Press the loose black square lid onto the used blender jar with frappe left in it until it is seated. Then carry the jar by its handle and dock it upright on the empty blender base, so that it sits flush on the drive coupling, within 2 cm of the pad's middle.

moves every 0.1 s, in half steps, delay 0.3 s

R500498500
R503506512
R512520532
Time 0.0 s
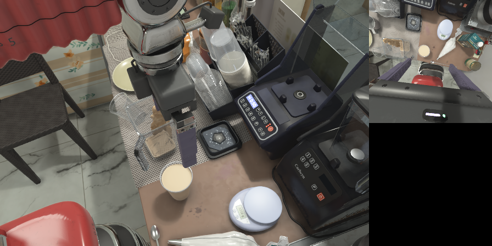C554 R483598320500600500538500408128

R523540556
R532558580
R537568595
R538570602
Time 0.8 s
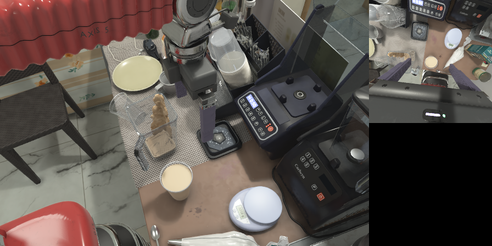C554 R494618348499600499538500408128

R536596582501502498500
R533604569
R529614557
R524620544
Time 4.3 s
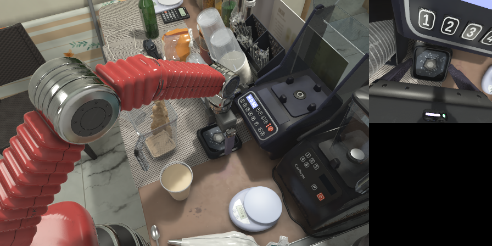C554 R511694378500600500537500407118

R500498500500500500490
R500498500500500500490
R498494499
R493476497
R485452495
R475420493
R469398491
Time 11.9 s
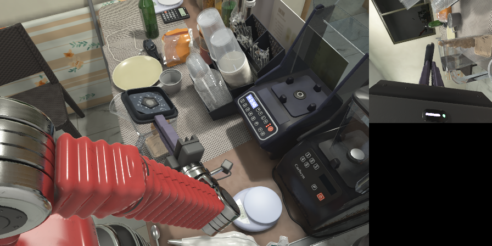C554 R467632357453502588463590478007

R498478505456504579500
R496482505455504581500
R496488505455506583500
R498494504455506583500
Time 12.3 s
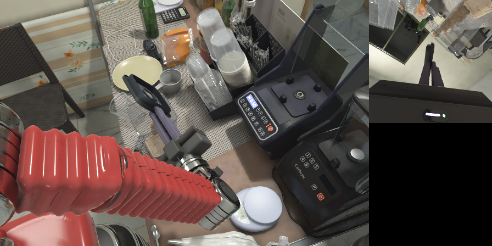C554 R467626358453504588423546456007

R498500504455506583500
R497504503452506584500
R496510505451506586500
R496518505450506587500
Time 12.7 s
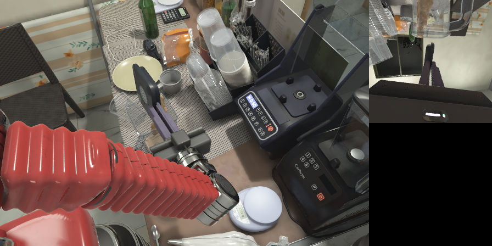C554 R466624359453505588413480455007

R498528505450508587500
R496536505452508584500
R497538503460506570500
R497536501473504547500
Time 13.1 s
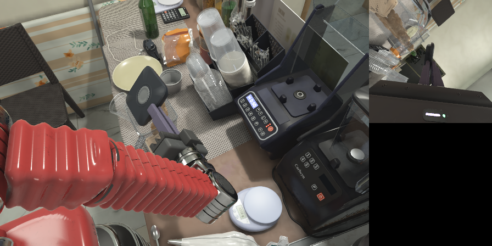C554 R466627361453507588451415480007

R499524502484502526500
R499510502493502510500
hold
R498496499500500500500
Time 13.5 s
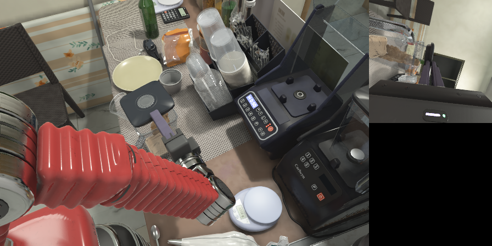C554 R465634361453508588491401504007

hold
hold
R504506500
R506516501
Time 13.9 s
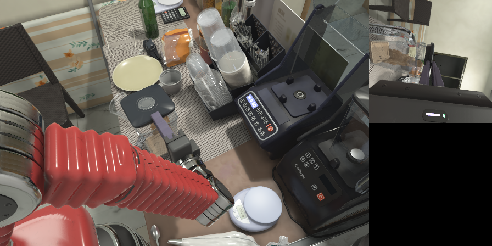C554 R465636361453509588496400508007

R506520501
R502520501500500500510
R500516500500500500509
R498510499
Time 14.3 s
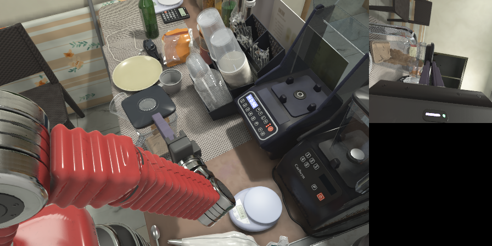C554 R466638361453509588496400508007

R500504500
hold
hold
hold
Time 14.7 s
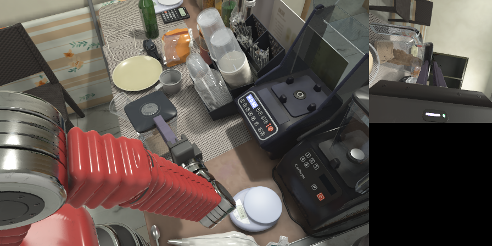C554 R466642361453509588496400508017

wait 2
R498498499487500494500
R500498500475500487500
R498496499465500480500
R500496500460500478500
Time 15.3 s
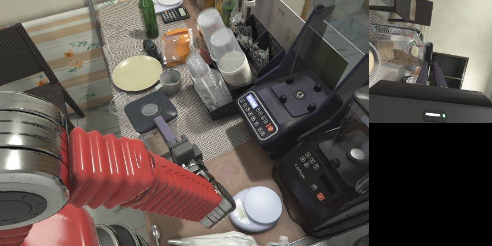C554 R466642362453510588496400509016

R501498498458500477500
R503500497461500478500
R505500493472500483500
R507498490483500490500
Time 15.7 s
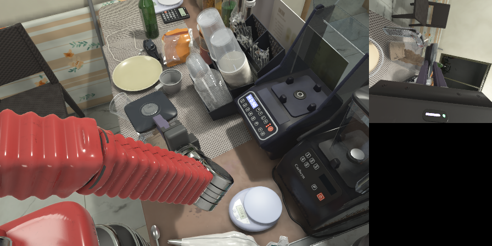C554 R466642362456538581482408534016

R506498487488500492500
R506496485490500493500
R507484484493496490500
R506468485497488483500
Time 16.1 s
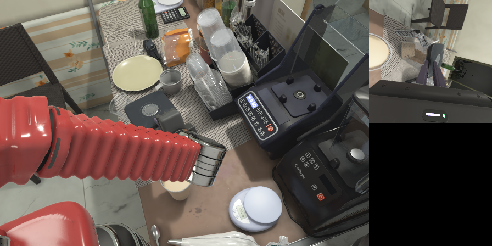C554 R467642360461557572473418550016

R502462495500472465500
R498466504501458448524
R490478513500448441500
R487488520498442440500
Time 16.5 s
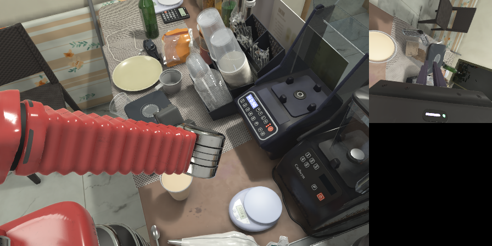C554 R469639357463564567461424552016

R485496524497438442500
R488496523498436446500
R488498523494434449500
R486498522492434453500
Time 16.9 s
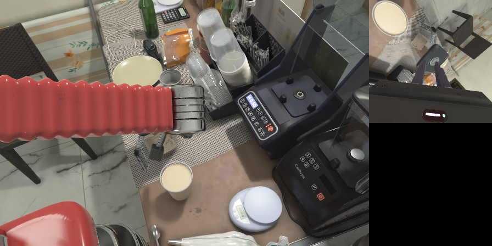C554 R467635360470579554417451527034

R486498522491432457500
R488498521489428460500
R486500522486426463500
R485500524484426467500
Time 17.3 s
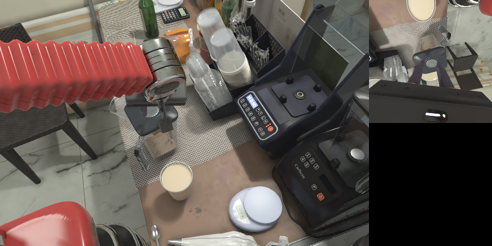C554 R463635365481592535403489476040

R485504524483426470500
R486510522481426474500
R487516518481430478500
R491520516480438485500
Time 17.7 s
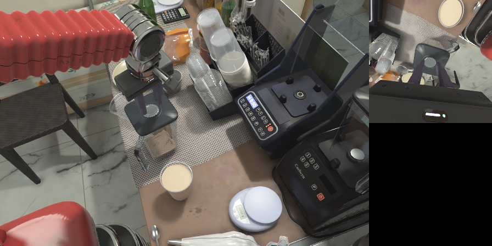C554 R461635370490598519425505434040

R493524510486458492500
R496524505493478495500
R498514499
R498506499500498500500
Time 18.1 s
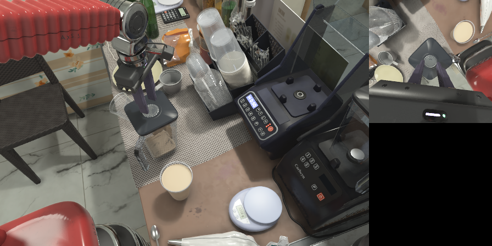C554 R459640374499600502465501406040

hold
R500498500
hold
R500502500
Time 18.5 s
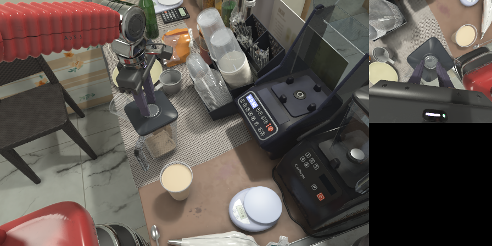C554 R458643374500600500472500404040

R500508500
R500512500
R498512499
R498512499
R500512500
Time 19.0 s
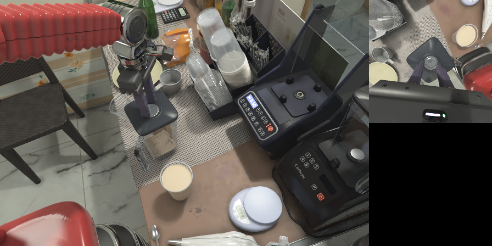C554 R459644374500600500471500404040

R500518500
R500524500
R500530500
R500534500
R500538500
R500540500
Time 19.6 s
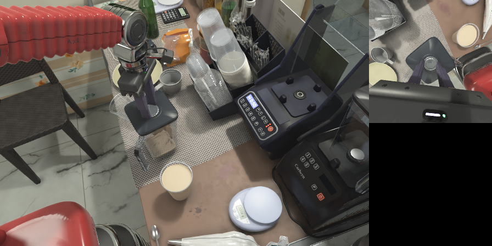C554 R458645374500600500471500404040

hold
R500540500
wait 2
R500510500
R499482497
R488468488498500495500
R475464473497500488500
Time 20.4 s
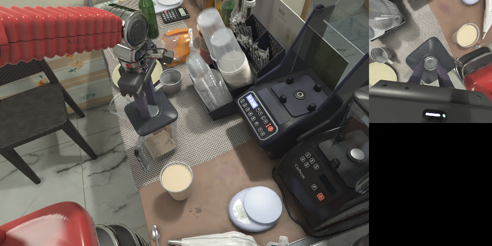C554 R458646374500600500471500404040

R454478451494500473500
R437490435491500457500
R431496430486502448500
R435500434485502445500
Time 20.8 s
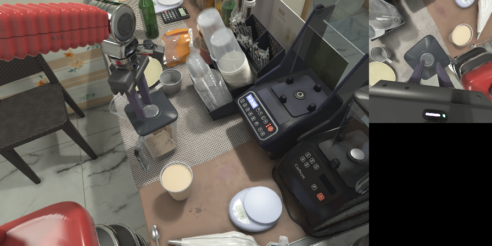C554 R455641370506600498471500404040

R446522439486502443500
R457548444486502443500
R482574461489500451500
R509588480491500461500
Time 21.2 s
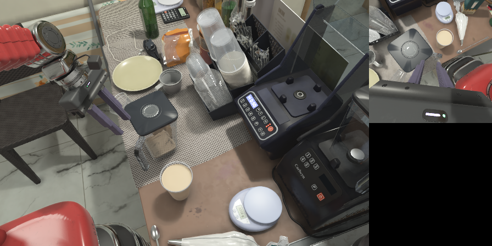C554 R440643353548587488471503404040

R527578488495502476500
R531552490
R520524494500500500500
R508508497
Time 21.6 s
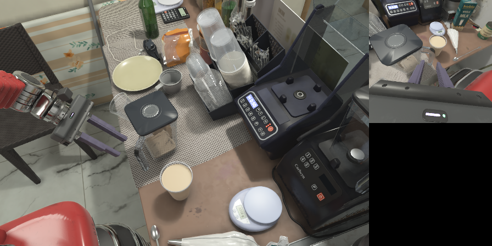C554 R439658348570569482472504404040

hold
hold
R517512497
R535528491
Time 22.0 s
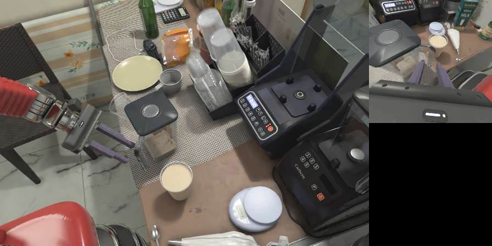C554 R443663347571568482471504404040

R546536490
R546538490
R539532491
R527522492
R512510497
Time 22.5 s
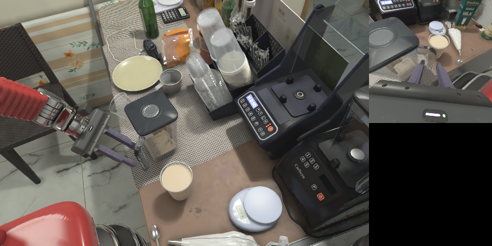C554 R450669345571568482471504404040

hold
R500498500
R500498500500500500460
hold
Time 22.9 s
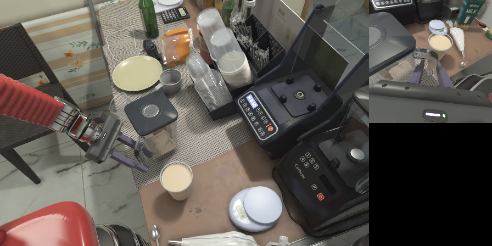C554 R455673344571568482471504404040

hold
hold
hold
hold
hold
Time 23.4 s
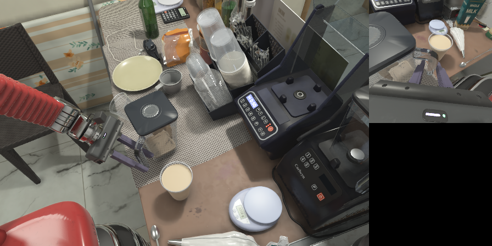C554 R455673344571568482471504404033

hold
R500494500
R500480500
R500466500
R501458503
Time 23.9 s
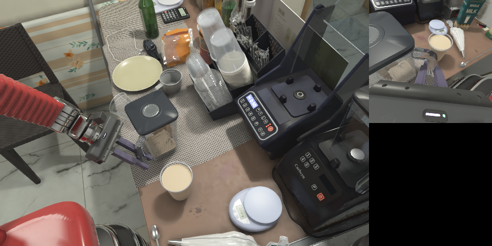C554 R455673344571568482471504404020

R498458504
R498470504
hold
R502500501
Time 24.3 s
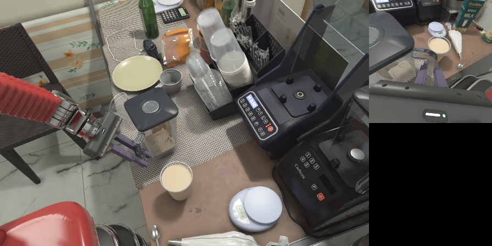C554 R455668344570568480471502404021

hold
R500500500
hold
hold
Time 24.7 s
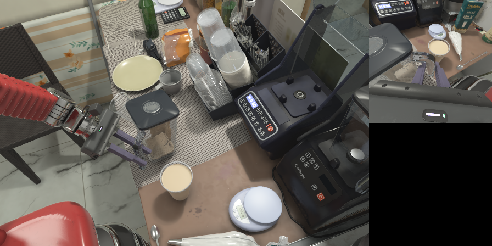C554 R455666344571568481471504404029

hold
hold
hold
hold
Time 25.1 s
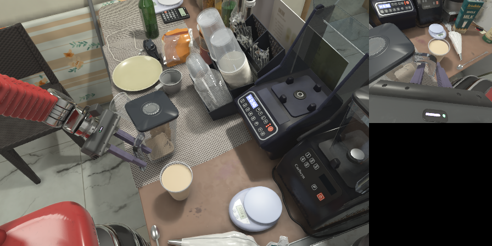C554 R455666344571568482471504404034

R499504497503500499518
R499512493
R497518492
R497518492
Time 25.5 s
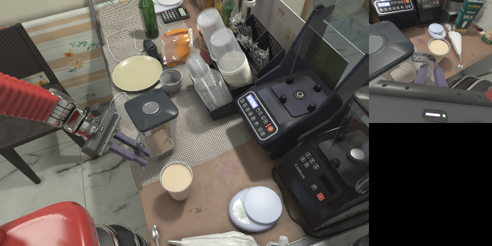C554 R455666344571568481471503404021

R498520490
R500520491
R498512495
hold
